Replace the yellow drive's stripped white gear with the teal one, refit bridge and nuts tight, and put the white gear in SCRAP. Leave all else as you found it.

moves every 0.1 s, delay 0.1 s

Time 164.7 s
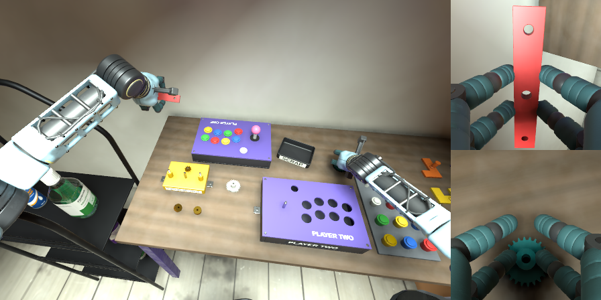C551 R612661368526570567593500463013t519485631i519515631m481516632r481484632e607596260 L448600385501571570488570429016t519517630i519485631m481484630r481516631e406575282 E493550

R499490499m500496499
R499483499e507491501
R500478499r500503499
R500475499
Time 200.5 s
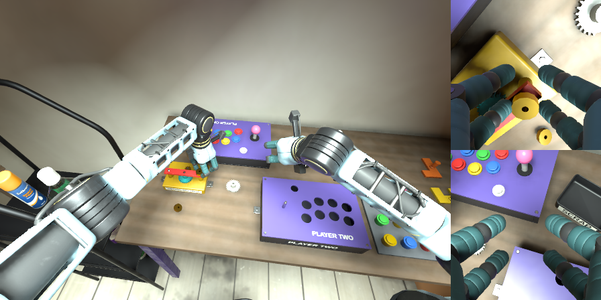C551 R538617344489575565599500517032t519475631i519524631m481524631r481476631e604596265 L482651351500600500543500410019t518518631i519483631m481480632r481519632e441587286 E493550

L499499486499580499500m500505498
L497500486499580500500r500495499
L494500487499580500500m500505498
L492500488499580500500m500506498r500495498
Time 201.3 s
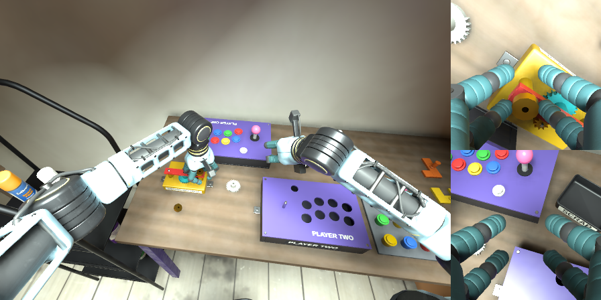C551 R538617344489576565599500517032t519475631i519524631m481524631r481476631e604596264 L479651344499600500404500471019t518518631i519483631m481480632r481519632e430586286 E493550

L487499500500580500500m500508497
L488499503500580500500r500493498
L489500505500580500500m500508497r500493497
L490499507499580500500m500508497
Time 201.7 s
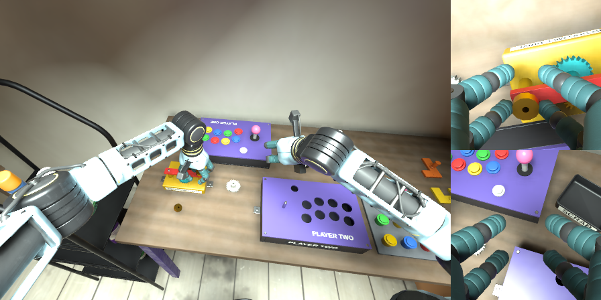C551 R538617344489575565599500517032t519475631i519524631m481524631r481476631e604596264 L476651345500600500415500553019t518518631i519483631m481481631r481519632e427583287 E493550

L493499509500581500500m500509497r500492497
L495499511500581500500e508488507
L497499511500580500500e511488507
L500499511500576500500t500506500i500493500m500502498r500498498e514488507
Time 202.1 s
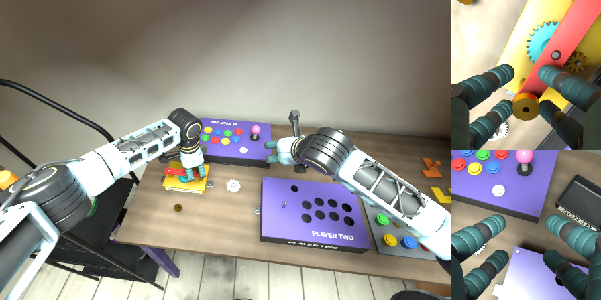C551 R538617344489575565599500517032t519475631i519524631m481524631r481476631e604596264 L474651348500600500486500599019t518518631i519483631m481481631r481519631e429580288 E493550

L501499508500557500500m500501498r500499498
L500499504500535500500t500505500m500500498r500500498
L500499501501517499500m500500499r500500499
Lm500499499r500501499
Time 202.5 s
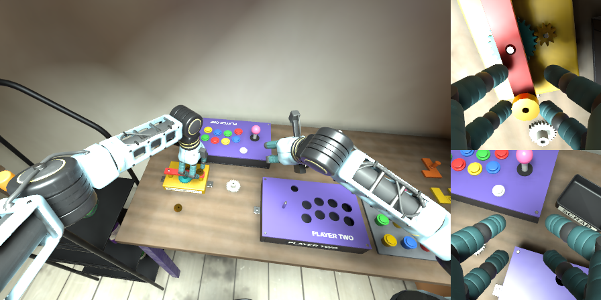C551 R538617344489576565599500517032t519475631i519524631m481524631r481476631e604596264 L474651351499600499543501590031t518524631i519476631m481480630r481521630e431578290 E493550

Lm500499500r500501500
L499499499m500498500r500501500
Lm500497501r500502501
Lr500503501
Lm500498501
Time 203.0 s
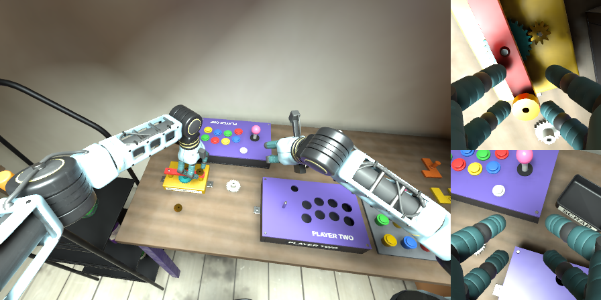C551 R538617344489576565599500517032t519475631i519524631m481524631r481476631e604596264 L474651351500600500546500589032t518524631i519476631m481477630r481523630e431578290 E493550

L499499498500499500500
L499499497500494500500
L498499494500474500500
L498499491500451500500
L498500488500434500500
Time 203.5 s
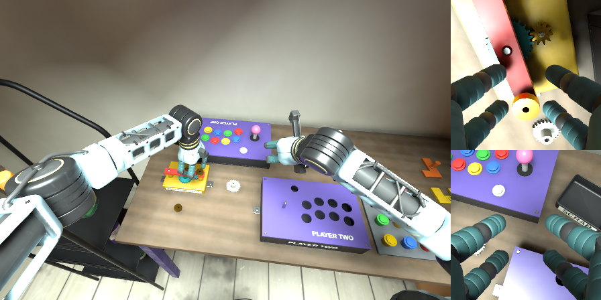C551 R538617344489575565599500517032t519475631i519524631m481524631r481476631e604596264 L474651350500600500534500594032t518524631i519476631m481476631r481524631e429579289 E493550

L499500487500425500500
L502500487500422500500
L504499488500420500500
L507499489500420500500e501507497
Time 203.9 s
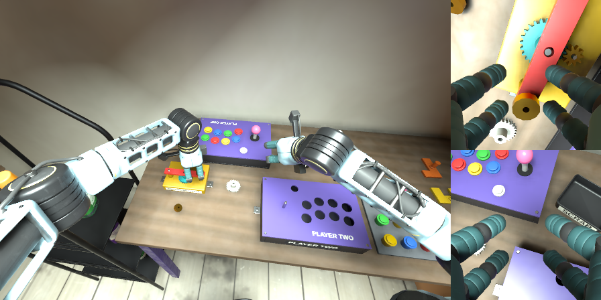C551 R539617344489575565599500517032t519475631i519524631m481524631r481476631e604596264 L474651347500600500457500590032t518524631i519476631m481476631r481524631e427582287 E493550

L509499491500420500500
L511499493500420500500
L512499496500420500500
L512500498500420499500
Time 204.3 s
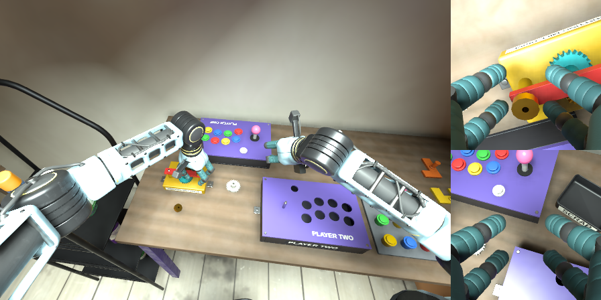C551 R538617344489575565599500517032t519475631i519524631m481524631r481476631e604596264 L477651344499600500404499527032t518524631i519476631m481476631r481524631e428585286 E493550

L512500501500420499500
L511500503500420500500
L509499505500420500500e519503501
L507499508500420500500e519500502
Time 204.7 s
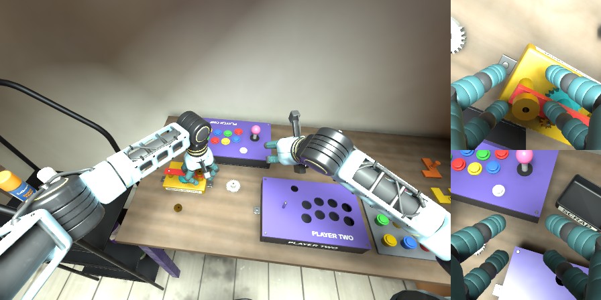C551 R538617344489576565599500517032t519475631i519524631m481524631r481476631e604596264 L481651345500600500417500444032t518524631i519476631m481476631r481524631e434587286 E493550

L505499509501420500500
L503499510501420500500
L500500511501420500500
L498500511501420500500
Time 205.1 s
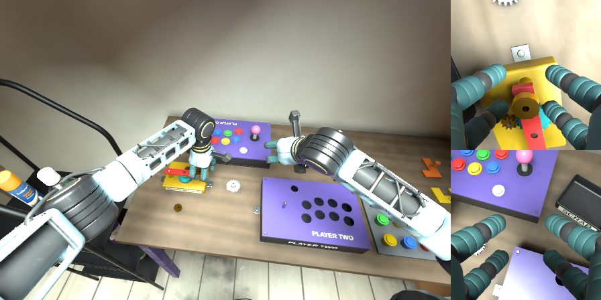C551 R538617344489576565599500517032t519475631i519524631m481524631r481476631e604596264 L483651348500600500488500401032t518524631i519476631m481476631r481524631e439587286 E493550

L495500510501420500500
L493499509500420500500
L491499507500420500500
L489499505500420500500e504499500
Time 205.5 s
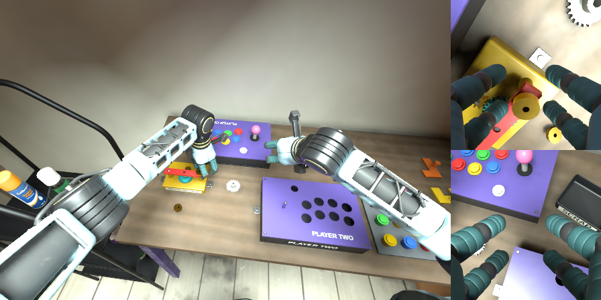C551 R538617344489575565599500517032t519475631i519524631m481524631r481476631e604596264 L481651352500600500568500427032t518524631i519476631m481476631r481524631e443587286 E493550

L488500503501420501500e499501499
L486500500501420501500
L486500498501420501500
L487499495500420500500
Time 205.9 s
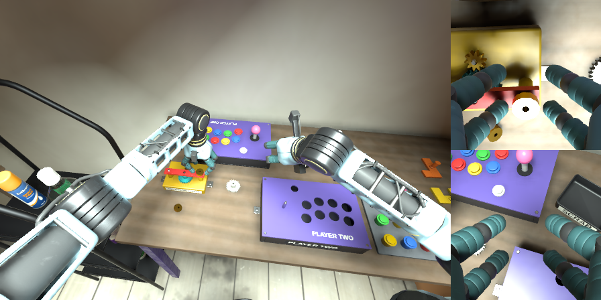C551 R538617344489576565599500517032t519475631i519524631m481524631r481476631e604596264 L478651353500600500600500504032t518524631i519476631m481476631r481524631e442588285 E493550

L488499494500424500500t500495500i500506500m500504500r500496500
L492499494500445500500
L495500496500473500500t500495500i500506500m500504500
L501500500500511500500t500497500m500504500r500496500
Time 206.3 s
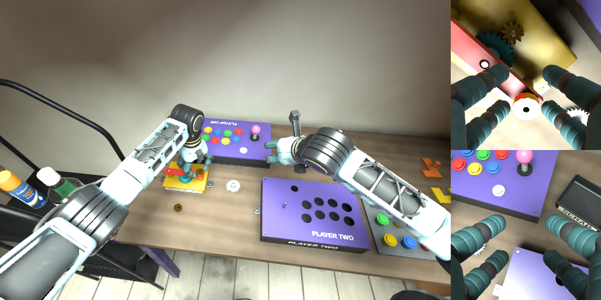C551 R538617344489575565599500517032t519475631i519524631m481524631r481476631e604596265 L475651352500600500571500570024t518520631i519480631m481479631r481521631e441592283 E493550

L505500503500543500500t500497499i500505498m500504499
L509499504500565500500t500490496i500517493m500516494r500484494
L510499503501575500500t500483492i500527486m500527487r500473487e506485509
L512499500500578500500t500484493i500524488m500527487r500472487e504486506
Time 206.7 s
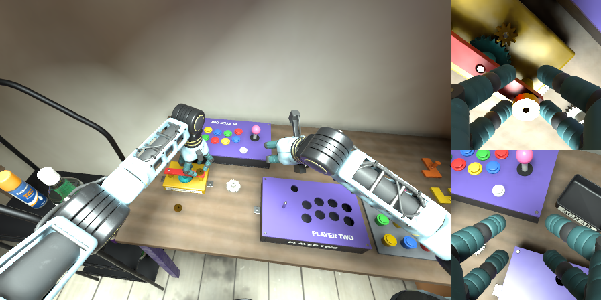C551 R538617344489576565599500517032t519475631i519524631m481524631r481476631e604596264 L476651353500600499594500535005t518512629i519491628m481482630r481519630e443589285 E493550

L512498498500579500500t500508504i500487505m500500501r500499501
L511498495500579499500
L510498492500580499500m500501501r500499501
L508499490500580499500
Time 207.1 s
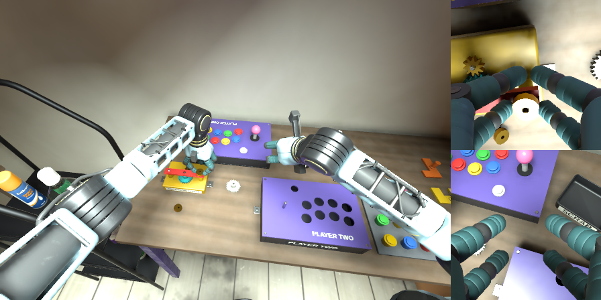C551 R538617344489575565599500517032t519475631i519524631m481524631r481476631e604596264 L480651353500600500588500453012t518515631i519487629m481480631r481519631e443587286 E493550

L506500489500580500500i500497501m500504500r500497500
L504500488500580500500t500501500
L502500486499580500500m500504499r500496499e487499501
L499500486499580500500m500504499r500495499e484498501
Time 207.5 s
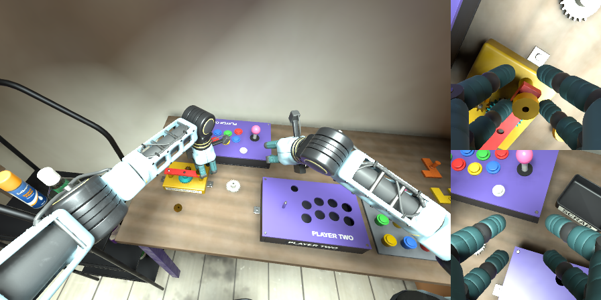C551 R538617344489575565599500517032t519475631i519524631m481524631r481476631e604596265 L483651350500600501522501402018t518517631i519483631m481481632r481520632e440587286 E493550

L496500486499580500500m500505498e482497501
L494500487499580500500r500495499
L492500488499579500500
L490500490499579500500m500506498r500494498
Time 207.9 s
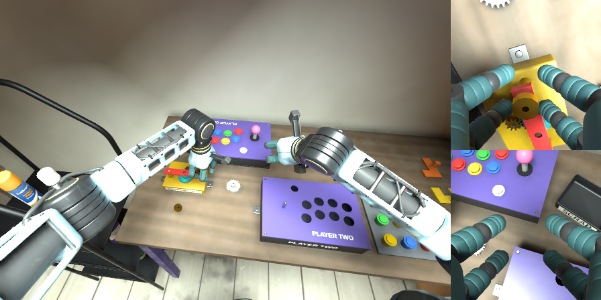C551 R538617344489575565599500517032t519475631i519524631m481524631r481476631e604596264 L482651346499600500440500420019t518517631i519483631m481481632r481519632e434587286 E493550

L488500493499580499500
L487499495499580499500m500507498r500494498
L487499498500580500500
L487500500500580500500m500507498r500493498
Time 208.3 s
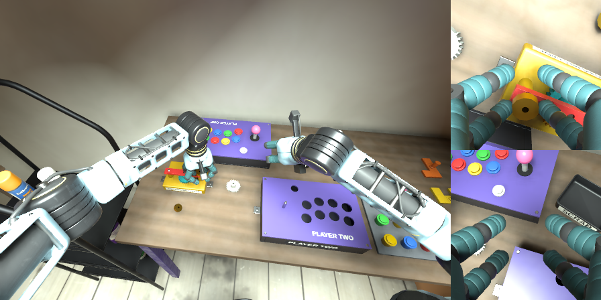C551 R538617344489575565599500517032t519475631i519524631m481524631r481476631e604596264 L478651344500600500400500493019t518517631i519483631m481481632r481519632e429585286 E493550

L488500503500580500500m500508497e493488505
L489499506500580500500
L490499508500580500500r500492497
L493499509500580500500m500508497
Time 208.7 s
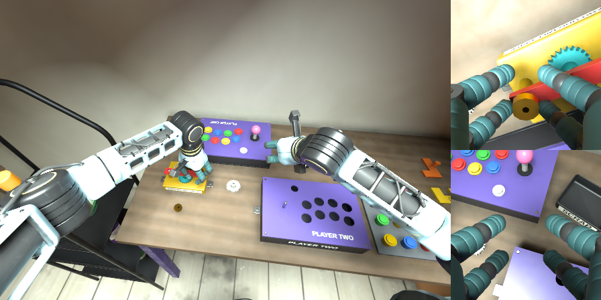C551 R539617344489575565599500517032t519475631i519524631m481524631r481476631e604596265 L475651346500600500429500571019t518517631i519483631m481481631r481519632e427582287 E493550

L495499510500580500500r500492497
L498499511500580500500m500509497
L500499511500576500500t500506500i500493500m500502498r500498498
L501499508501557500500t500507500m500501498r500499498
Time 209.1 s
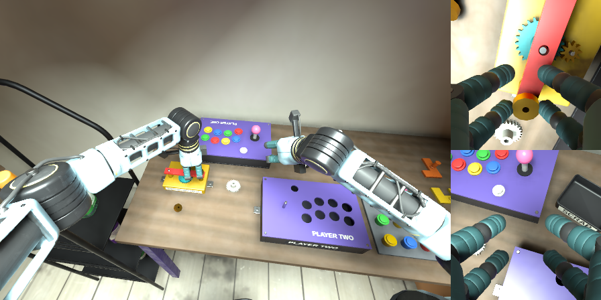C551 R538617344489575565599500517032t519475631i519524631m481524631r481476631e604596264 L474651349500600499507501600019t518518631i519483631m481481631r481519631e430579289 E493550

L500499504501535500500m500500498r500500498
Lm500500499r500501499
Lm500500499
Lm500499500r500501500
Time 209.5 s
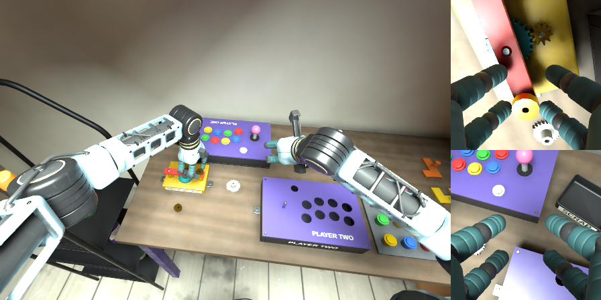C551 R538617344489575565599500517032t519475631i519524631m481524631r481476631e604596264 L474651351500600500546500589032t518524631i519476631m481479630r481521630e431579289 E493550

Lr500501500
Lm500497501r500502501
Lr500502501
Lr500502501
L499499499500499500500
L499499498500494500500m500499501
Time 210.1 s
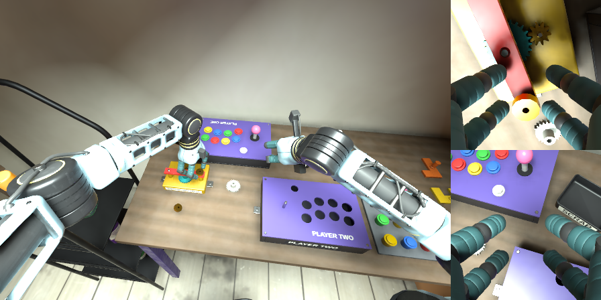C551 R538617344489575565599500517032t519475631i519524631m481524631r481476631e604596265 L474651351500600500546500589032t518524631i519476631m481477630r481523631e431579289 E493550

L499499494500474500500
L498500490500451500500e492502498
L498500488500433500500
L499500487500425500500
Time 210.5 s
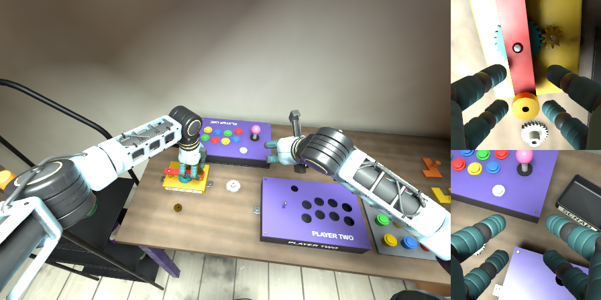C551 R538617344489575565599500517032t519475631i519524631m481524631r481476631e604596264 L474651349500600500508500600032t518524631i519476631m481476631r481524631e429580289 E493550

L502499487500421500500
L505499487500420500500
L508499489500419500500
L509499491500419500500
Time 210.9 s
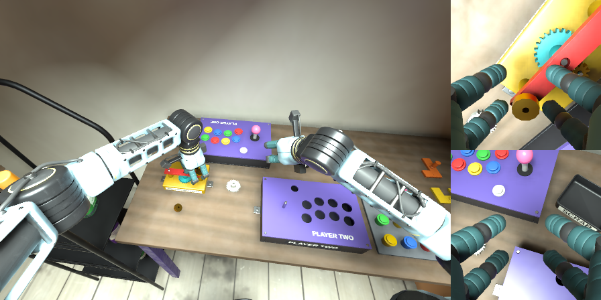C551 R538617344489576565599500517032t519475631i519524631m481524631r481476631e604596265 L475651346500600500430500572032t518524631i519476631m481476631r481524631e427583287 E493550

L511500493500419500500e508507497
L511500496500419500500
L512500498500419500500
L512499501500419500500
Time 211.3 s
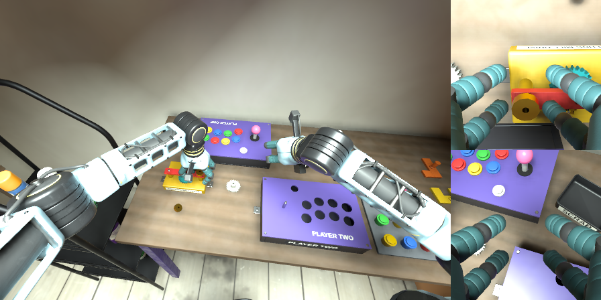C551 R538617344489575565599500517032t519475631i519524631m481524631r481476631e604596264 L478651344500600500400500493032t518524631i519476631m481476631r481524631e430585286 E493550

L511499504501419500500
L510500506501419500500
L507500508501419500500
L505500509501419500500e519500501
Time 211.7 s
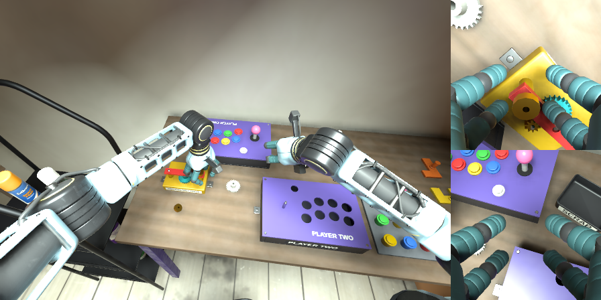C551 R538617344489576565599500517032t519475631i519524631m481524631r481476631e604596264 L482651346500600500441500419032t518524631i519476631m481476631r481524631e436587286 E493550

L502500510500420500500e518498502
L500499511501420500500e517497502
L497499511501419500500e515497502
L495499510501419500500
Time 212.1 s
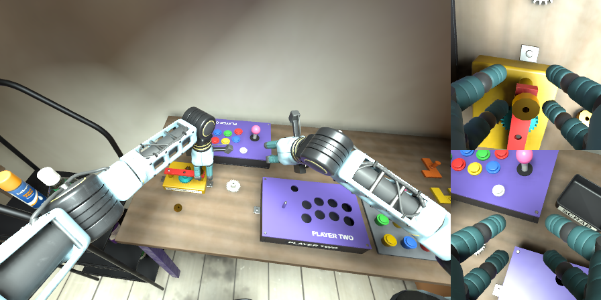C551 R538617344489576565599500517032t519475631i519524631m481524631r481476631e604596264 L482651350500600500524500403032t518524631i519476631m481476631r481524631e441587286 E493550

L492499509501419500500
L490500507501420500500
L488500505500420500500
L487500503500419500500
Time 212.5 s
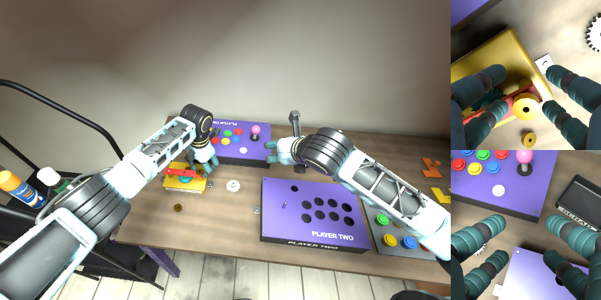C551 R538617344489575565599500517032t519475631i519524631m481524631r481476631e604596264 L480651353500600500590500456032t518524631i519476631m481476631r481524631e443587286 E493550

L487499500500419500500
L487499497500423501500t500495500i500505500m500506500r500495500e494507496
L490499497501445501500e495505497
L495500497500473501500t500495500m500506500r500495500
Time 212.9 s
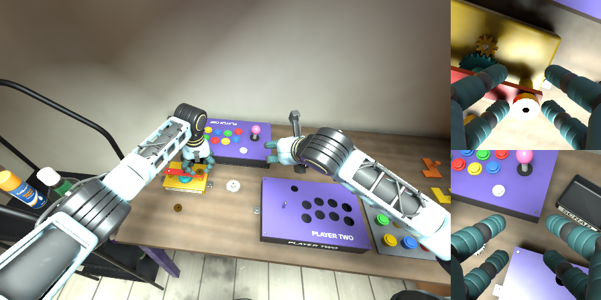C551 R538617344489576565599500517032t519475631i519524631m481524631r481476631e604596264 L476651353500600500594500534026t518521631i519479631m481479631r481521631e442589285 E493550

L501500499500511500500t500497499i500505499m500506498r500495499
L506499500500543500500t500488495i500519492m500520491r500480492
L510499500500565500500t500479490i500531483m500533482r500467482
L511499498500575500500t500481490i500529483m500534480r500465480
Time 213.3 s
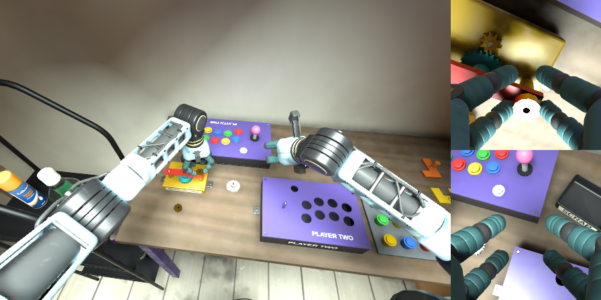C551 R538617344489576565599500517032t519475631i519524631m481524631r481476631e604596264 L478652353500600500600500508000t519508626i519496625m481483630r481519630e443588285 E493550

L511499496500578499500t500492496i500513493m500530484r500470484
L510498493500579499500t500510505i500485507m500500501r500499501
L509498491500580499500t500511505i500484507e494497502
L507499489500580500500i500486506r500498501
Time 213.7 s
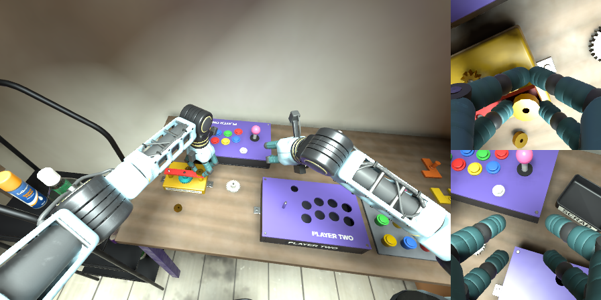C551 R538617344489575565599500517032t519475631i519524631m481524631r481476631e604596264 L481651352500600500572500431009t518514630i519489629m481481631r481520631e443587286 E493550

L505500487500580500500
L502500486500580500500t500501501m500503500r500496500
L500500486499580499500i500499500m500504499
L497500486499580500500t500499500i500501500r500495499
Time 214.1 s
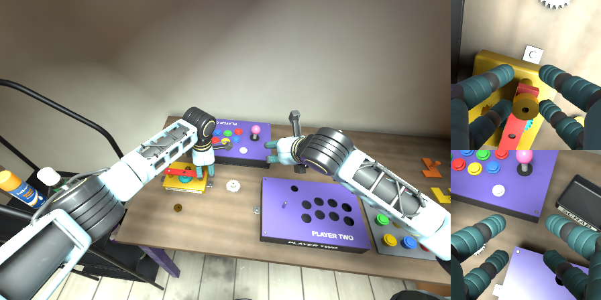C551 R538617344489575565599500517032t519475631i519524631m481524631r481476631e604596265 L483651349499600501494501400020t518518631i519482631m481480632r481519632e439587286 E493550

L495500487499580500500i500501500m500505499e483497501
L492499488499580500500e482495501
L490499490499580500500m500506499r500495498e482493502
L489500492499580500500m500506498r500494498
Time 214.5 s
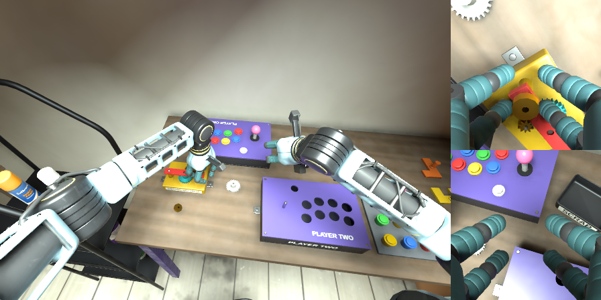C551 R538617344489575565599500517032t519475631i519524631m481524631r481476631e604596264 L481651345499600500421500439019t518518631i519483631m481480632r481519632e433587286 E493550

L488500495499580500500
L487500497499580500500m500506498r500493498
L487500500499580500500m500507498r500493497
L488499502500579500500t500498500i500501500m500505499r500494498
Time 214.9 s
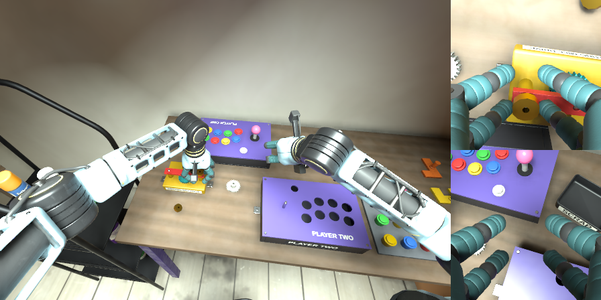C551 R538617344489575565599500517032t519475631i519524631m481524631r481476631e604596264 L477651344500600500402500521019t518518631i519483631m481481632r481519632e428585286 E493550

L489499504500575500500t500491497i500513495m500516494r500483494
L491499506500569500500t500480490i500530484m500532483r500467483
L493499507500565500500t500473484i500540471m500544469r500455469
L495499508500563500500t500482489i500528480m500542472r500457471
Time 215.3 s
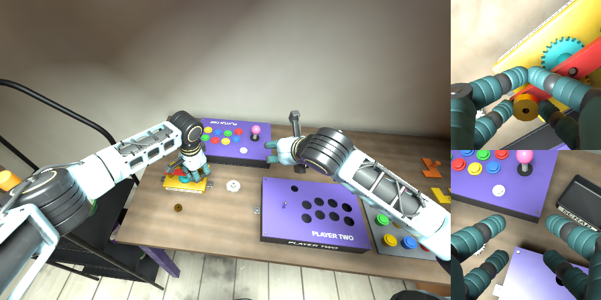C551 R539617344489575565599500517032t519475631i519524631m481524631r481476631e604596264 L474651346500600500444500583000t519507627i519497626m481483631r481517631e427582287 E493550

L496499508500563500500t500488494i500519488m500536479r500464479e506490506
L498499508500561500500t500495497i500510494m500528486r500472486e508490506
L499499508500555500500t500501500i500502499m500519492r500480492
L500499506500547500500t500507503i500492503m500509497r500490497
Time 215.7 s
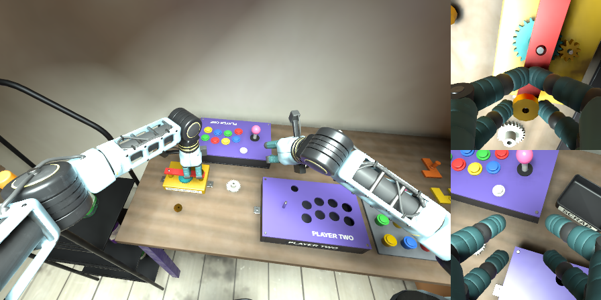C551 R538617344489575565599500517032t519475631i519524631m481524631r481476631e604596264 L474651349500600500505500600000t519509627i519497626m481482631r481518631e429580289 E493550

L500499504500537500500t500509503i500488504m500506498r500494498
L499499503501528500500
L498499502501519500500t500505501i500491502m500504498r500496498
Lt500507501i500490502m500499499r500502499
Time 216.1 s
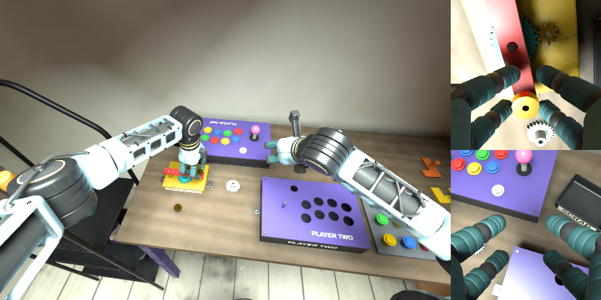C551 R538617344489575565599500517032t519475631i519524631m481524631r481476631e604596265 L474651351500600500539500592015t518517630i519486629m481481631r481519632e431579290 E493550

L499499500500506500500t500508501i500489502m500495500r500505500
Lm500495500r500505500
hold
Li500498500
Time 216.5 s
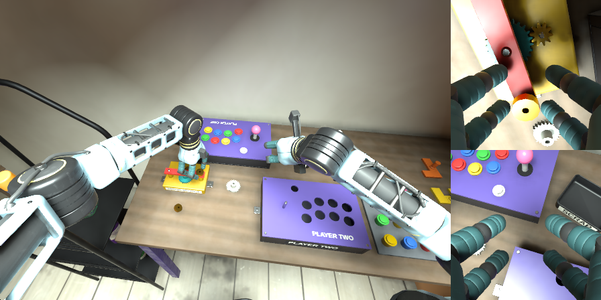C551 R538617344489575565599500517032t519475631i519524631m481524631r481476631e604596264 L474651351500600500544500590033t518525631i519475631m481476631r481524631e431579290 E493550

hold
Lt500499500i500501500
Li500501500
L499494498
L498488497500498500500
L494482491500488500500
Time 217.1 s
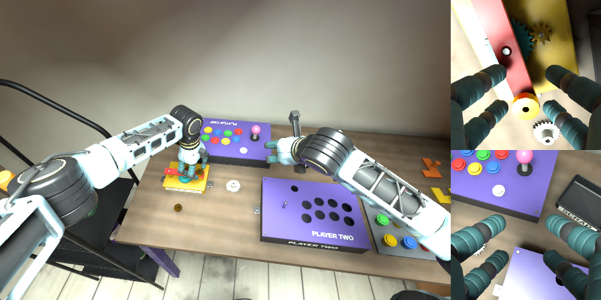C551 R538617344489575565599500517032t519475631i519524631m481524631r481476631e604596264 L474650351499600500544500590032t518524631i519476631m481476631r481524631e430578290 E493550

L489480484500476500500
L483483475500461500500
L480488469500448500500e460502487
L479493464500439500500
